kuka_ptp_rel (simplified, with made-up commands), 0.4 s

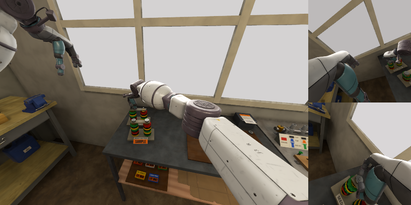R joints 97 -6 -85 42 69 -51 19, 912 260 151, 0 0 -100, 83 55 0, 9, tips 20 37 134, 30 79 136, 9 55 88. L joints 93 63 -36 102 66 -104 34, 669 461 530, 0 0 -100, -99 -17 0, 119, tips 22 14 152, 30 -130 154, 6 -130 154. Torso joints 524. Base. Camera 171 9 662, 85 9 -52, 10 -99 0

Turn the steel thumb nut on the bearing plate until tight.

R: PTP_REL {A1 0.02, A2 0.06, A3 -0.01, A4 0.13, A5 -0.03, A6 -0.02, A7 0.08}
R: GRIP(13.7)
R: SET_thumb({thumb_x 0.5, thumb_y -7.8, thumb_z 1.7})
R: SET_index({index_x -0.8, index_y 10.1, index_z 2.1})
